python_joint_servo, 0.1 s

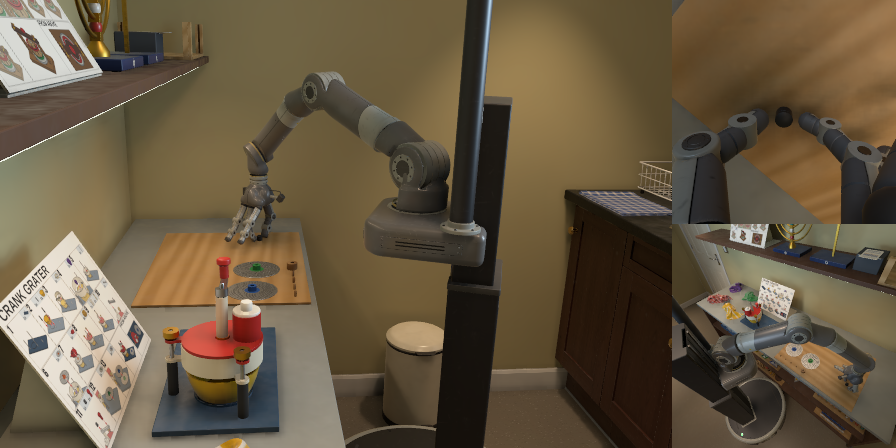R joints 31 61 -2 69 -13 58 -121, 635 -371 32, 0 0 -100, 32 95 0, 33, tips 0 -29 176, 30 124 157, 0 27 178, -30 119 162. Torso joints 790. Base. Camera -135 1535 672, 24 -93 -28, -96 -26 3
arm.servo_j([0.549, 1.061, -0.041, 1.207, -0.228, 1.021, -2.119])
arm.gripper.move(0.033)
arm.move_thumb(0.000, -0.029, 0.176)
arm.move_index(0.030, 0.124, 0.157)
arm.move_middle(0.000, 0.027, 0.178)
arm.move_ring(-0.030, 0.119, 0.162)
torso.move(0.790)
base.move(0.000, 0.000, 0.000)

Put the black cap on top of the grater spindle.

arm.servo_j([0.550, 1.063, -0.041, 1.206, -0.227, 1.018, -2.119])
arm.gripper.move(0.031)
arm.move_thumb(0.000, -0.027, 0.176)
arm.move_middle(0.000, 0.025, 0.178)
arm.move_ring(-0.030, 0.124, 0.157)
